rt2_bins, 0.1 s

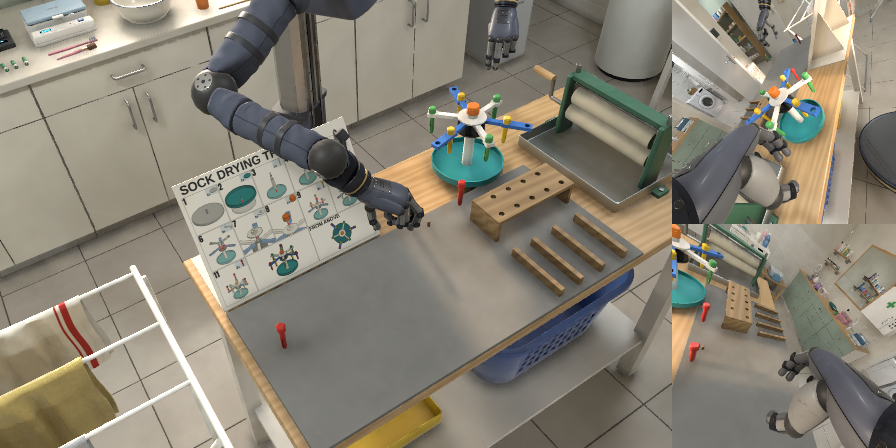R 375 -525 1067, 8 4 -100, 92 38 9, 52, tips 15 13 124, 24 80 125, 7 80 125, -10 40 66, -21 39 59. L 404 158 1061, 0 0 -100, -20 98 0, 35, tips 15 -22 124, 23 -72 125, 6 -72 125, -10 -40 66, -21 -39 60. Base. Camera 685 -1387 1984, -32 63 -71, 91 41 -5

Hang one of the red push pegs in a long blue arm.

0 115 111 122 127 130 117 118 128 128 128 128 128 128 128 128 128 128 128 128 128 128 128 128 128 128 128 128 128 162 128 128 128 128 128 128 128 128 128 128 128 128 128 128 128 128 128 128
